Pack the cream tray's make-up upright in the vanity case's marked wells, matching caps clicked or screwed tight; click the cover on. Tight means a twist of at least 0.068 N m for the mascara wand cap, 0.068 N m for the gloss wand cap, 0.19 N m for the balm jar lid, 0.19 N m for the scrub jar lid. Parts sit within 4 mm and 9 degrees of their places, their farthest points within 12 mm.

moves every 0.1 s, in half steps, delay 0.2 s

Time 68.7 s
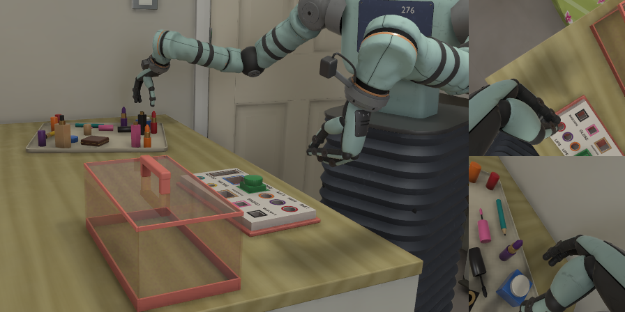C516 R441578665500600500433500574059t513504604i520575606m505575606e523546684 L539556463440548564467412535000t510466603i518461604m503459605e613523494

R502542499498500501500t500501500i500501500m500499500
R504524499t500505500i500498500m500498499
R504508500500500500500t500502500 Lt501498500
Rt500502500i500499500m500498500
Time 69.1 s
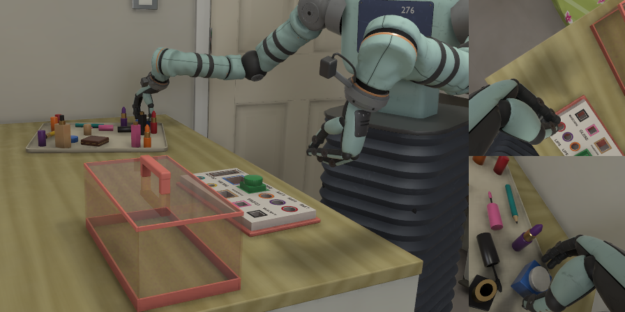C516 R441589664500600500433500574052t513508604i520572606m505571606e524548683 L539556463440548564467412535000t510466603i518461604m503459605e613523494

Rt500506500i500497500m500496500
Rt500499500i500499500m500499500
Rt500501500i500499500m500498500
R502496499500502500500t500504500i500496500m500495500
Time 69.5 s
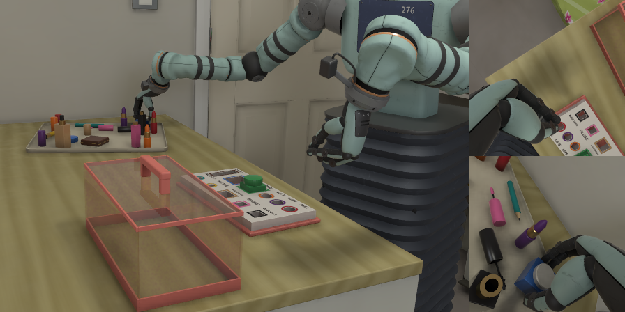C516 R441590664500600500433500574044t513512605i520570606m505568605e524548683 L539556463440548564467412535000t510466603i518461604m503459605e613523494

R502496499500504500500t500504500m500495500
R503496501500500500500t500504500i500495500m500495500
R503496501500496500500t500499500i500495500m500501500
Ri500494500m500501500
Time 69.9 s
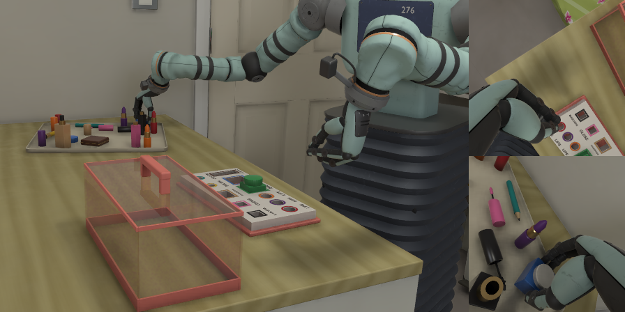C516 R441590664500600500434500575039t513514605i520566606m505565605e524548682 L539556463440548564467412535000t510466603i518461604m503459605e613523494

Rt500501500i500499500m500499500 Lt501498499
Rt500506499i500499499m500497499
Rt501511498i500498499m500495499
R502492499t501510499i500497499
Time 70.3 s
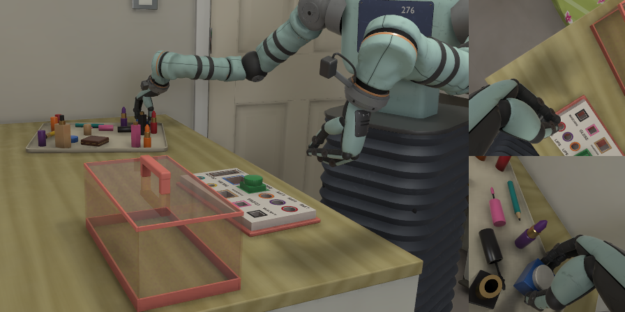C516 R441590665500600500433500574039t513513605i520563606m505564605e524548683 L539556463440548564467412535000t510466603i518461605m503459605e613523494

R502470499i500496499
R504442499m500495499
R510420487500496500500e490484506
R519410471500490500500e488484503
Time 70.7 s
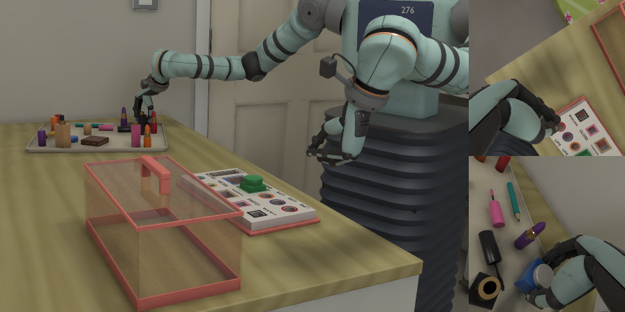C516 R441586664500600500433500574036t513515604i520564605m505564605e523547683 L539556463440548564467412535000t510466603i518461605m503459605e613523494

R530426445500484500500e491496495
R540452422500478500500 Lt501497500
R548478408500474500500
R550496403499472498500
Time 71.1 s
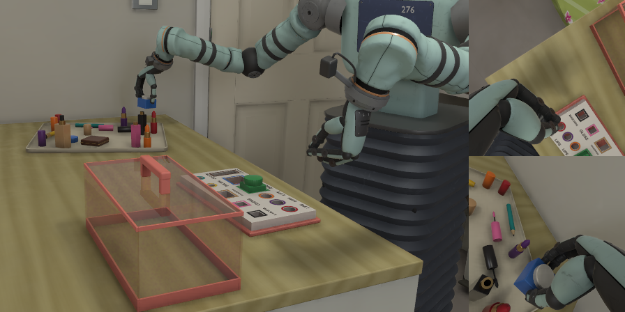C516 R446570655500600500426500567036t513515605i520563605m506563605e522546683 L539556463440548564467412535000t510466603i518460605m503459605e613523494

R550504403499472498500
R552508402499472498500
R552508402498472501500
R552506402498472501500e489518466
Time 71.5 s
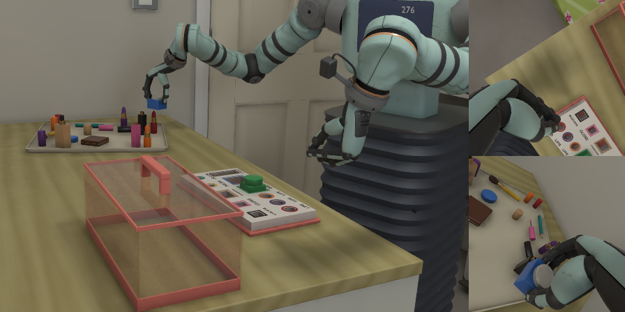C516 R456570635500600500414500550036t513515605i520563605m506563605e522551677 L539556463440548564467412535000t511465603i518460605m503459605e612523494

R552506402499472498500e485516461
R550506403499472498500
R552506402497472499500
R552506402497470499500
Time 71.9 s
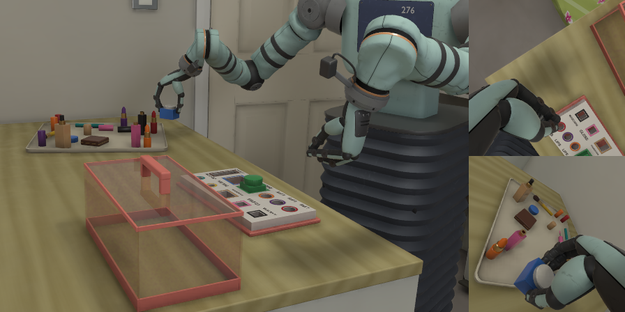C516 R467572614500600501405500531036t513515605i520563605m506563605e519555668 L539556463440548564467412535000t511465603i518460605m503459605e613523494

R553506404499470498500
R553506404500472500500
R550506403498472501500e486510437
R550506403497472499500e484504437
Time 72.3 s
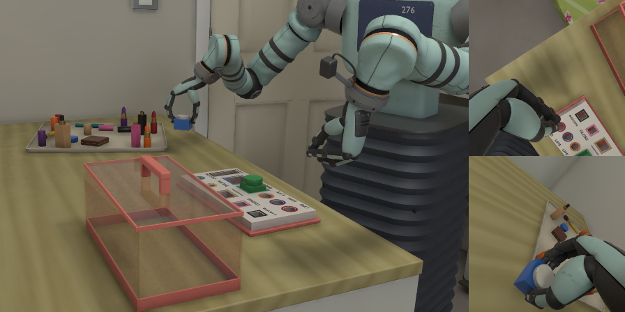C516 R479574593500600501400500510036t513515605i520563605m506563605e518560655 L539556463440548564467412535000t511465603i518460605m503459605e613523494

R551506405499472498500e487504434
R551506405499472498500e489500433 Li500501499
R551504405497472499500e489496433
R551504405497470499500e489494433
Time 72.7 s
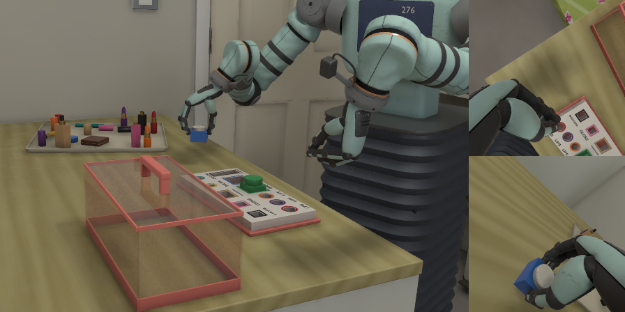C516 R489576571500600501401500489036t513515605i520563605m506563605e516561641 L539556463440548564467412535000t511465603i518460605m503459605e613523494

R551506405497470499500e490490431 Li500499500
R551506405498472501500e492486430
R549506406500472500500e494482429
R547506411499474498500e495482433
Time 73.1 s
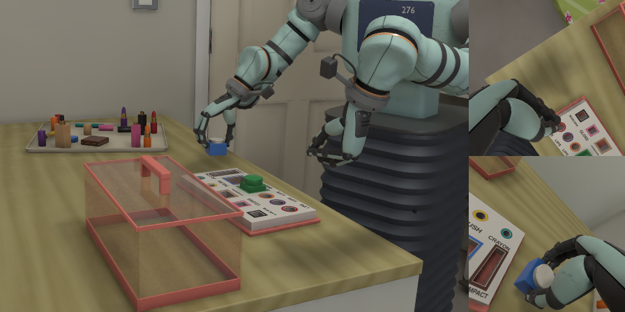C516 R500578550500600500405500468036t513515605i520563605m506563605e514560626 L539556463440548564467412535000t510466604i518461604m503459605e613523494

R538510432497480499500e497484449
R527514453497486499500 Lt501498499
R515510477497492499500
hold
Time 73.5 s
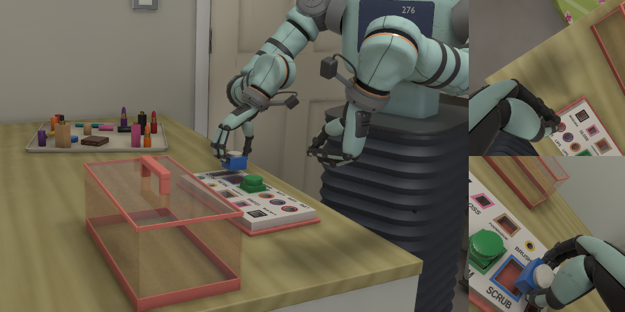C516 R510581533500600501412500452036t513515605i520563605m506563605e515557614 L539556463440548564467412535000t510466604i518461604m503459605e613523494

hold
hold
hold
hold
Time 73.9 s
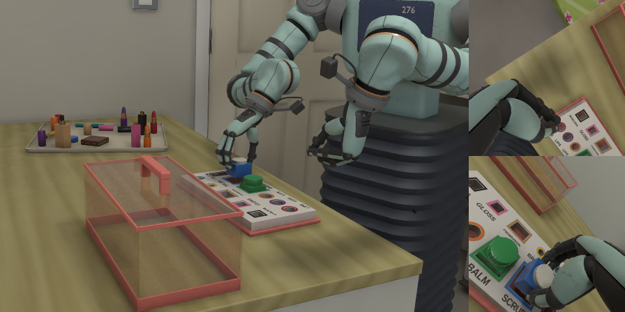C516 R511582531500600500413500450036t513515605i520563605m506563605e515556614 L539556463440548564467412535000t510466603i518461604m503459605e613523494

hold
R499496503 Li501498500
hold
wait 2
R503504501504498500500
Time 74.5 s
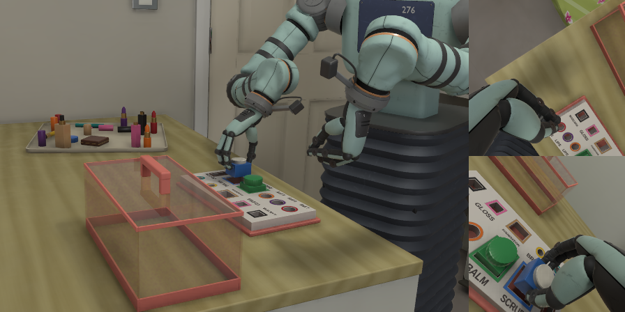C516 R510582531500600500413500450036t513515605i520563605m506563605e514556614 L539556463440548564467412535000t510466603i519461604m503459605e613523494

R503510501507498502500
R501512502
R501512502503500501500
R501514502
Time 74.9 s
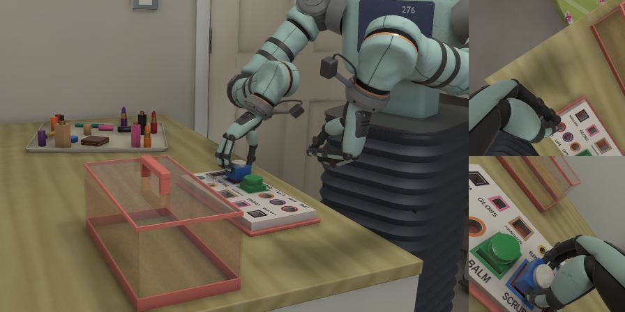C516 R510584531500600503414501449036t513515605i520563605m506563605e515556614 L539556463440548564467412535000t510466603i519461604m503459605e613523494

R503514501
R503512501
R501508502
R501504502
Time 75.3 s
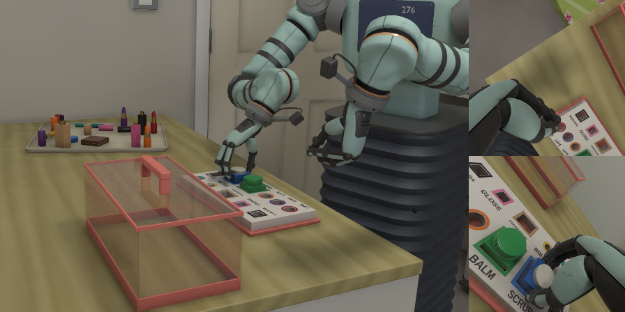C516 R510588531499600504414501449036t513515605i520563605m506563605e515557614 L539556463440548564467412535000t510466603i519461604m503459605e613523494

hold
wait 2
R501500502t500504499i500498500m500498499
R501498502t500501500i500500501m500499500
Rt500499500i500501500m500501500
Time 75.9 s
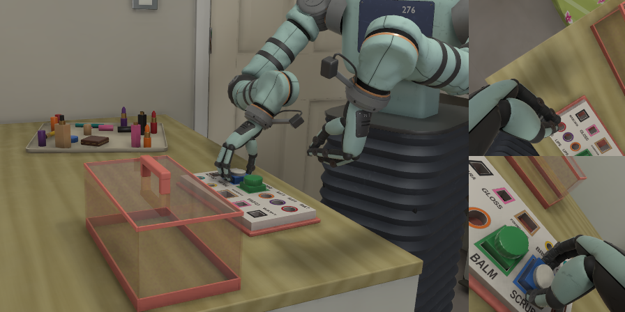C516 R510589531499600504414501449036t513515605i520563605m506563605e515557614 L539556463440548564467412535000t510466603i519461604m503459605e613523494

R503496501t500499500i500502500m500502500
Rt500498500i500503500m500503500
R501492502t500497500i500503500m500503500
R501474502t500496500i500505500m500504500
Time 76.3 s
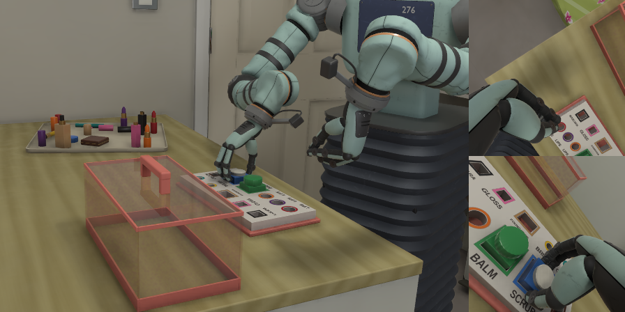C516 R510588531499600504414501449040t513513605i520565605m506565605e515557614 L539556463440548564467412535000t510466603i519461604m503459605e613523494

R497458508i500503500e490490497 Li500499500
R478456532500496500500
R455462556499492498500
R442476572499492498500
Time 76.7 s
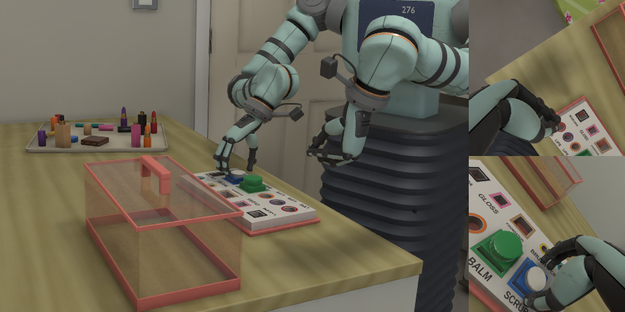C516 R509583532499600504414501449047t513509605i520569605m506569605e513556616 L539556463440548564467412535000t510466603i519461604m503459605e613523494

R437486580498492501500
R437488580498490501500i500501500
R439488580500490500500
R439490580500492500500e476456591
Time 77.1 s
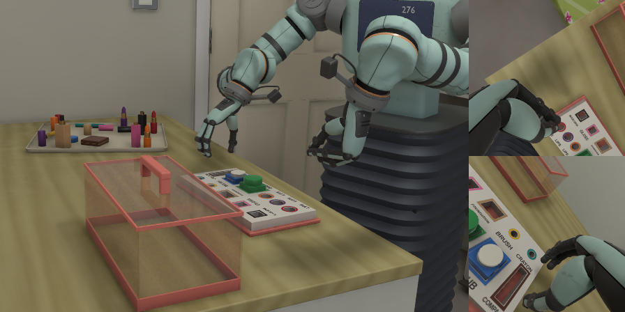C516 R496578548500600502418501443048t513509605i520569605m506569605e505551636 L539556463440548564467412535000t510466603i519461604m503459605e613523494

R436490579500492500500e483452588
R436488579500490500500
R439488580500490500500
R439488580500492500500 Li500498500
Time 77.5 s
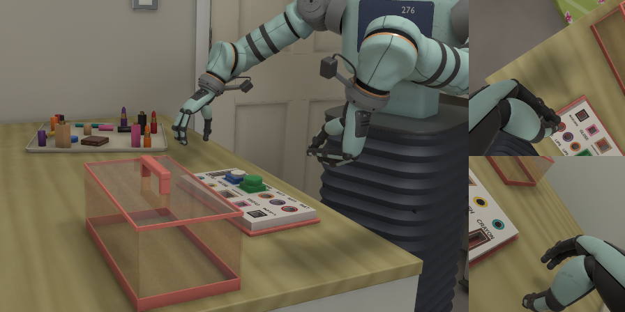C516 R481576565500600502422501437048t513509605i520570605m506569605e501541656 L539556463440548564467412535000t510466603i519461604m503459605e613523494

R438488578500492500500
R436490579500492500500
R438490578498490501500
R439488580498490501500e514460546 Lt500498499
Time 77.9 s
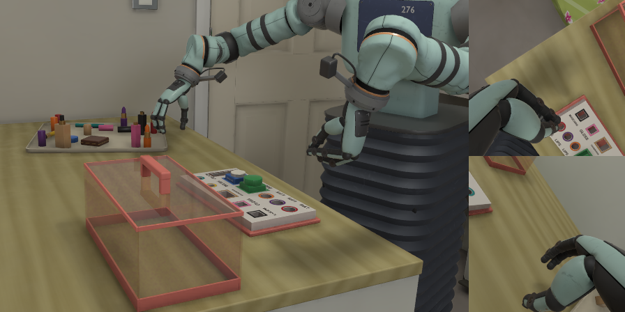C516 R467574583500600501427501432048t513509605i520570605m506569605e502529672 L539556463440548564467412535000t510466603i518461604m503459605e613523494

R439488580500492500500e511466534
R440488577500492500500e510472526
R444490571500490500500
R456500558
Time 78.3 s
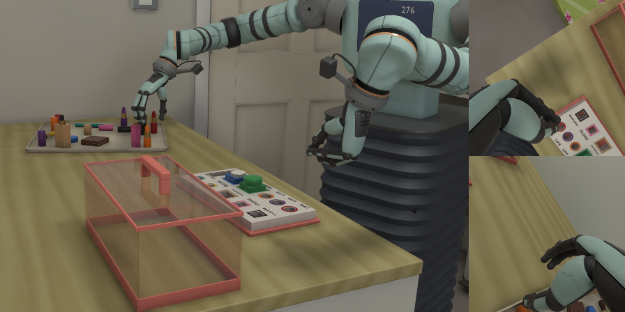C516 R452573600500600500432500427048t513509605i520570605m506569605e505520681 L539556463440548564467412535000t510466603i518461604m503459605e613523494

R472506539501496502500
R488504520
hold
hold
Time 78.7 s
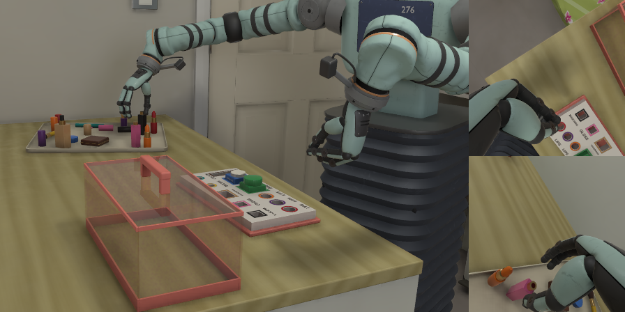C516 R443573611500600500436500424048t513509605i520570605m506569605e506520683 L539556463440548564467412535000t510466603i518461604m503459605e613523494

hold
hold
hold
R504496499
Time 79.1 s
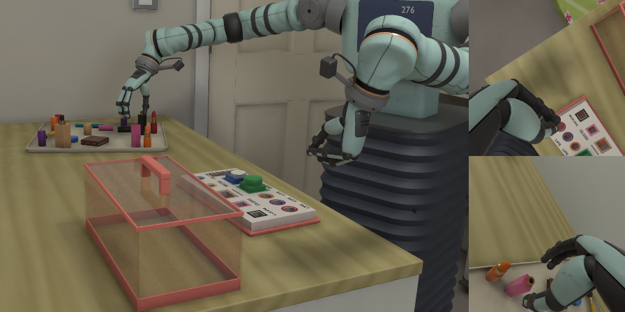C516 R443573611500600500436500424048t513509605i520570605m506569605e507520683 L539556463440548564467412535000t510466603i518461604m503459605e613523494

hold
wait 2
R504510500t500505500i500495500m500495500
R504526500
R502536499t500505500i500495500m500495500
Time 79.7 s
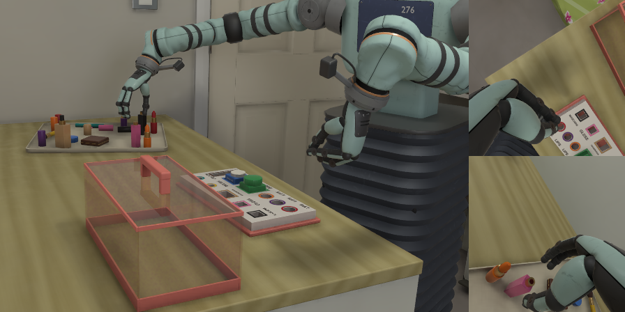C516 R443574611500600500436500424048t513509605i520569605m506569605e507520683 L539556463440548564467412535000t510466603i518461604m503459605e613523494

R502536499t500504500i500495500m500495500
R504526500t500504500i500496500m500495500
R504516500t500504500i500496500m500495500
Rt499504500i500496500m500495500
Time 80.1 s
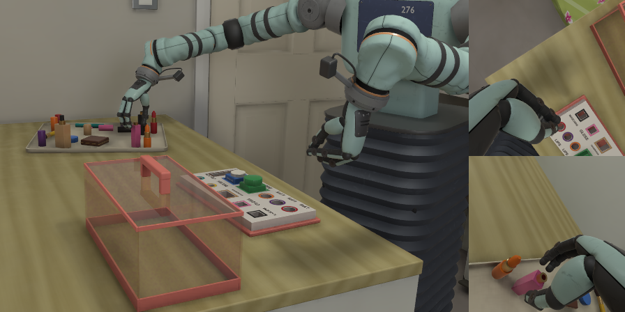C516 R443582611500600500436500424036t513514605i520563605m506562605e507526682 L539556463440548564467412535000t510466603i518461604m503459605e613523494

Rt499505500i500496500m500495500
R503496501t500505500i500496500m500495500
Rt500505500i500496500m500495500
R503496501500498500500t500505500i500496500m500495500 Lt501498499
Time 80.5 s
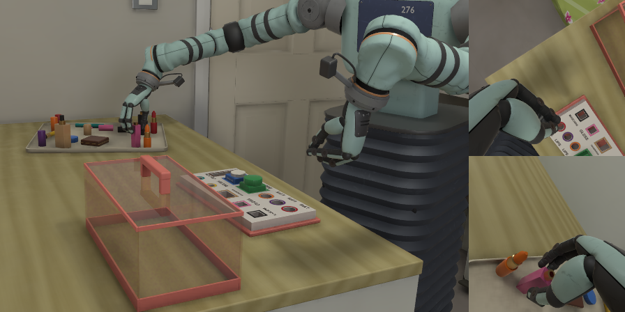C516 R443584611500600500436500424025t512519605i520558605m506556605e507526681 L539556463440548564467412535000t510466603i518461604m503459605e613523494

Rt500505500i500496500m500495500
R502496499500496500500t500505500i500496500m500495500
Rt500500499i500496501m499500500 Lt501497500i500499500
Rt500503499i499500500m500499499
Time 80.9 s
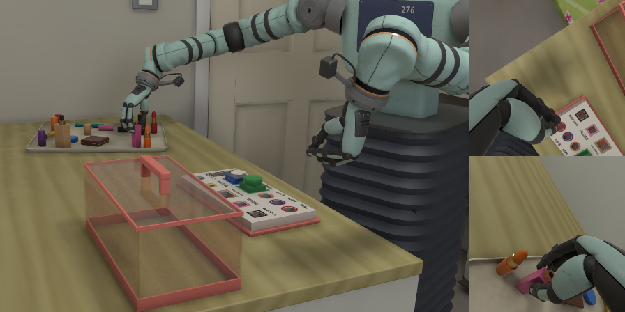C516 R443584611500600500437500423016t513524605i520553605m506551606e507526681 L539556463440548564467412535000t510466603i518461604m503459605e613523494

Rt500508498i499499499m500497498
Rt501512497i499498498m500495498
R503492501i500497499
R504472500498502501500t500509498
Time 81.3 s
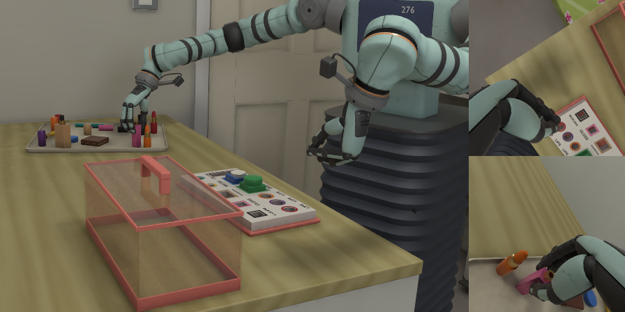C516 R443584611500600500437500422015t513524605i520553605m506551605e507527681 L539556463440548564467412535000t510466603i518461604m503459605e613523494

R504448499500504500500
R509426490500504500500i499496499m500494498
R518410476 Lt501498499
R530424452500504500500
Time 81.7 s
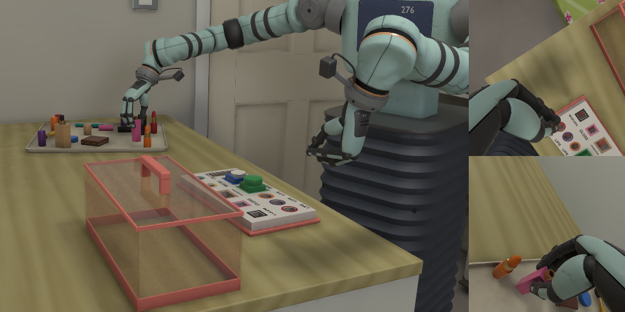C516 R443576610500600500436500423014t513525605i520553605m506551605e506520683 L539556463440548564467412535000t510466603i518461604m503459605e613523494

R543448429500506500500e477486475
R551476416500508500500e475512463
R554496412500508500500e472528451
R555504410500508500500e474542444
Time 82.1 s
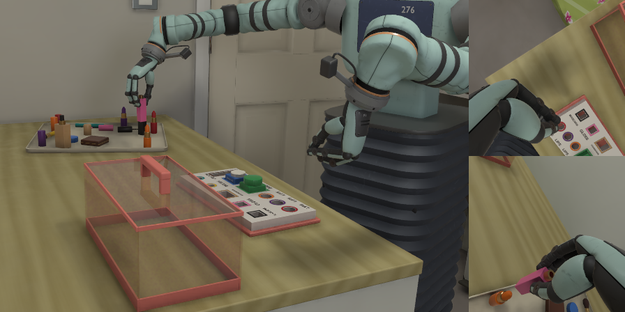C516 R451563598500600500433500426014t513525605i520552605m506551606e502515679 L539556463440548564467412535000t510466603i518461604m503459605e613523494

R555504410497508499500e476550434
R555506410497506499500
R556506412500506500500
R556506412500508500500
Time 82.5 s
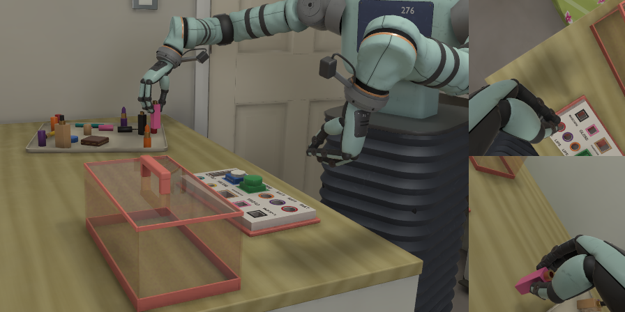C516 R463565578500600500429500430014t513525605i520552605m506551606e497525665 L539556463440548564467412535000t510466603i518461604m503459605e613523494

R555506410498508501500
R555506410498508501500
R555506410500508500500
R555506410500506500500
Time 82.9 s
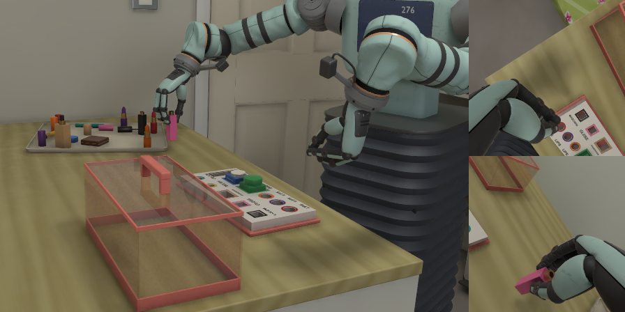C516 R474567558500600500424500434014t513525605i520552605m506551606e495534645 L539556463440548564467412535000t510466603i518461604m503459605e613523494

R556506412498506501500
R556506412498508501500
R556506412499508498500
R554506412500508500500
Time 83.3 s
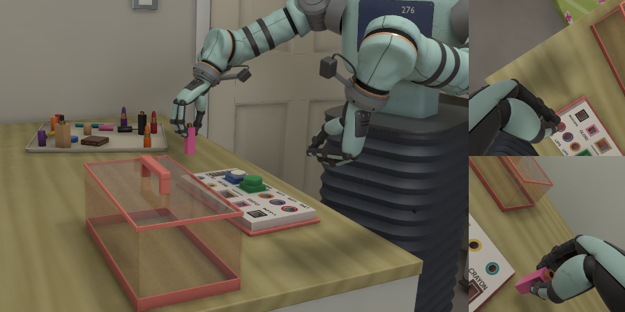C516 R487569538500600500421500439014t513525605i520552605m506551606e498540623 L539556463440548564467412535000t510466603i518461604m503459605e613523494

R554506412498508501500
R554506412498506501500
R554508412498506501500 Li501498500
R552506413498508501500
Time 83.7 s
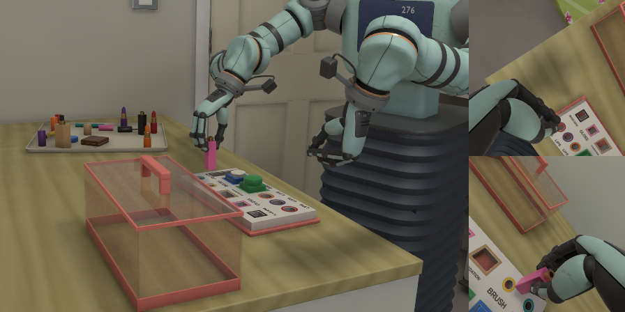C516 R499571518500600500417500444014t513525605i520552605m506551606e507541602 L539556463440548564467412535000t510466603i518461604m503459605e613523494

R552506418498508501500
R541512435498506501500
R526516457
R512510482
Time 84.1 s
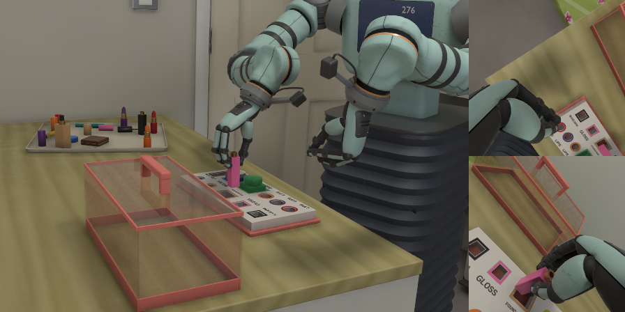C516 R510574499500600500414500449014t513525605i520552605m506551606e519538584 L539556463440548564467412535000t510466603i519461604m503459605e613523494

R502502499499500498500
hold
R499496503 L502496506
R501496502498500501500
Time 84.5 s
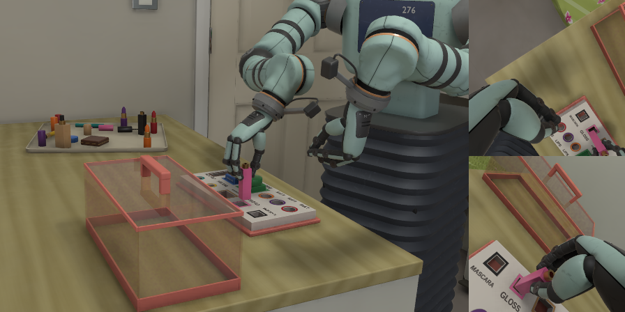C516 R513576495500600500414500449014t513525605i520552605m506551606e521537581 L539556463440548564467412535000t510466603i519461604m503459605e613523494

hold
hold
R499498503501496502500
R497500503501492502500
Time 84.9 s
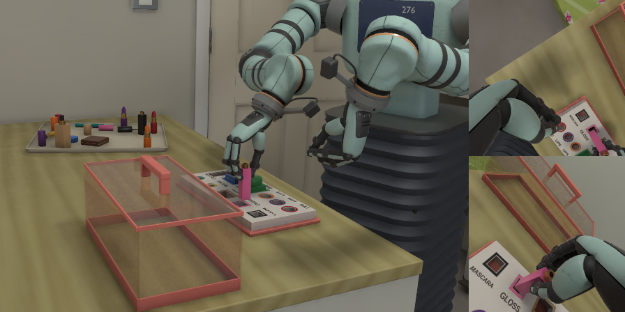C516 R513576495500600500414500449014t513525605i520552605m506551606e521537581 L539556463440548564467412535000t510466603i519461604m503459605e613523494

R497500503501490502500 Li500499500
R496502501501490504500
R499502503
R501504502
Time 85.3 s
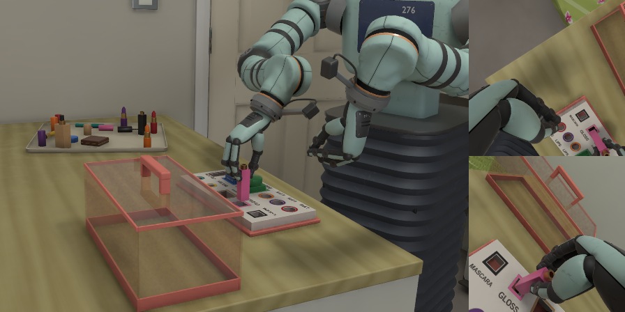C516 R512577495498600500417499444014t513525605i520552605m506551606e520537582 L539556463440548564467412535000t510466603i518461604m503459605e613523494

Re497494497
hold
hold
hold
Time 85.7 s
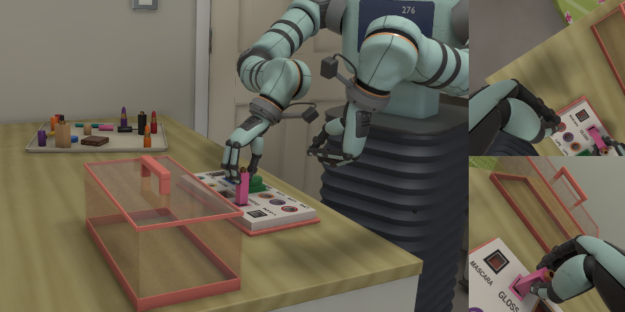C516 R512578494497600501418498443014t513525605i520552605m506551606e520537582 L539556463440548564467412535000t510466603i518462604m503459605e613523494

hold
hold
R498496507
hold
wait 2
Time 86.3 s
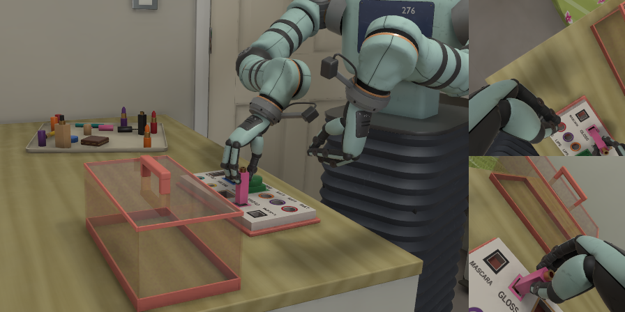C516 R511578495497600501418498443014t513525605i520552605m506551606e519537583 L539556463440548564467412535000t510466603i518462604m503459605e613523494

R503498501500498500500
R503500501 Li500498500
R503502501
R501506502
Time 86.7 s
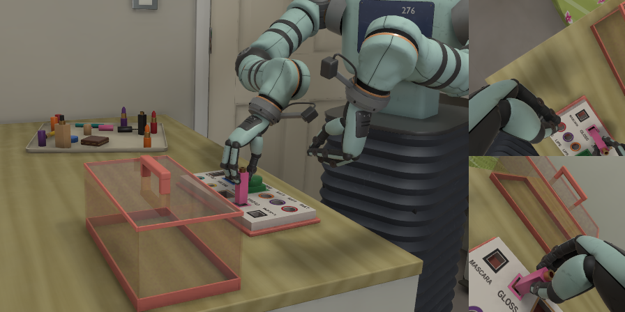C516 R511578495497600501418498442014t513525605i520552605m506551606e519537583 L539556463440548564467412535000t510466603i518462604m503459605e613523494

R501512502
R501514504
R501512504
R501510502
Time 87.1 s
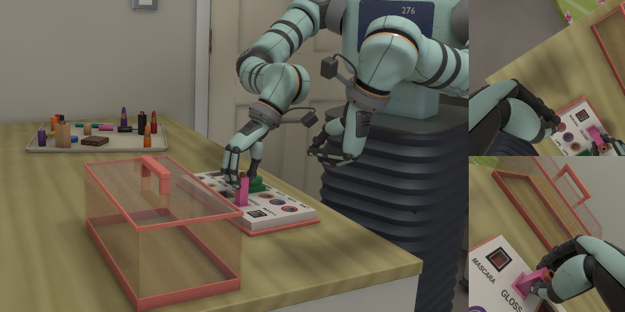C516 R512581495497600501418498442014t513525605i520552605m506551606e520538583 L539556463440548564467412535000t510466603i518462604m503459605e613523494

hold
hold
hold
Rt500507498i500498499m499496498
R501496504t500502500i500499500m500498500
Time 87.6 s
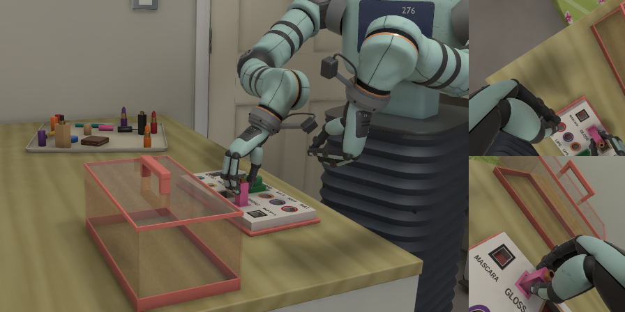C516 R512583495497600501418498442014t513525605i520552605m506551606e520538583 L539556463440548564467412535000t510466603i518461604m503459605e613523494

R501494504t500499500i500501500m500501500
Rt500499500i500501500m500501500
R501494502t500498500i500502500m500502500 Li501498500
R501490502t500498500i500503500m500503500 Lt500498499
R501480504t500495499i500506500m500507499
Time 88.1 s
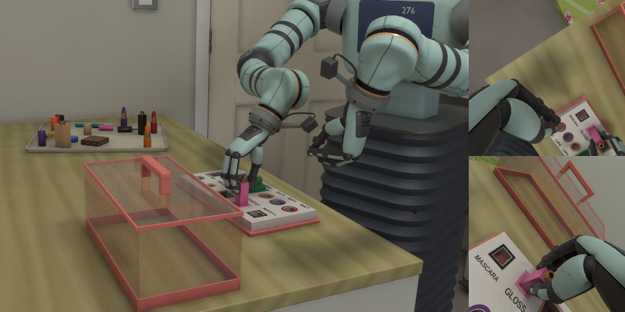C516 R512583495497600501418498442017t513523605i520554605m506552606e520538583 L539556463440548564467412535000t510466603i518461604m503459605e613523494

R500470504t500491499i500511500m500512499
R499464503t500491500m500511500
R501464502
R501476504
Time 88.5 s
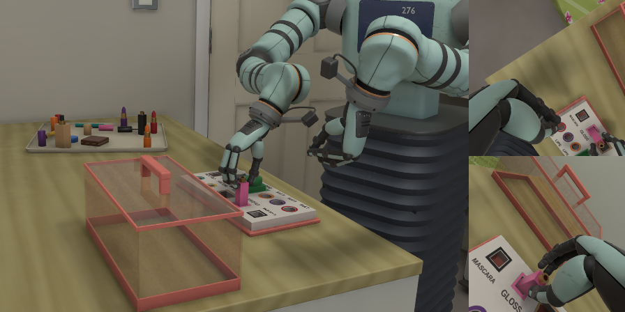C516 R512578495497600501418498442032t513517604i520562605m506561605e519537582 L539556463440548564467412535000t510466603i519462604m503459605e613523494

Ri500501500
Lt501498500
hold
B500500499
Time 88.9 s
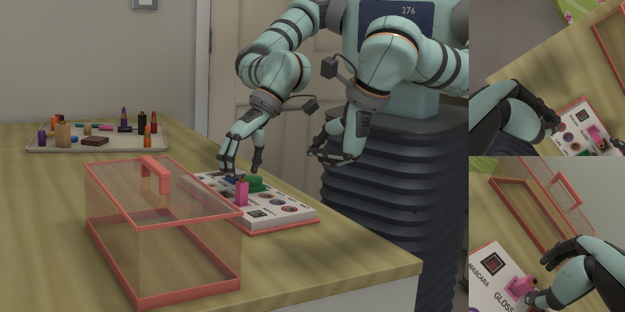C516 R512575495497600501418498442041t512512605i520566605m506566606e519536582 L539556463440548564467412535000t510466603i519462604m503459605e613523494

B500500491
B501500476
B501501460
B501501447
B501500439
